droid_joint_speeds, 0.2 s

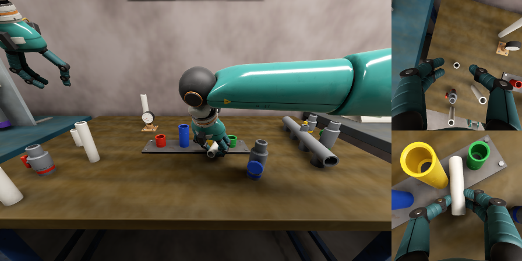R joints 75 25 -68 84 -144 91 8, 563 -54 28, 45 -22 -87, -44 -90 0, 19, tips 0 -16 144, 12 19 146, -12 19 146. L joints 69 67 -32 76 -115 86 -61, 631 439 228, 41 9 -91, 21 -98 -1, 47, tips 0 33 146, 12 -31 147, -12 -31 147. Torso joints 463. Base. Head 0 25. Camera 199 0 264, 91 0 -42, 0 -100 0

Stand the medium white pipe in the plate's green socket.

[0.12, 0.08, 0.09, 0.17, 0.13, 0.19, -0.01, 0.97, 0.000, 0.000, 0.000, 0.000, 0.000, 0.000, 0.000, 0.000, 0.000, 0.00, 0.00, 0.00, 0.00, 0.00, 0.00, 0.00, 0.63, 0.000, 0.000, 0.000, 0.000, 0.000, 0.000, 0.000, 0.000, 0.000, 0.000, 0.000, 0.000, 0.00, 0.00, 0.00]
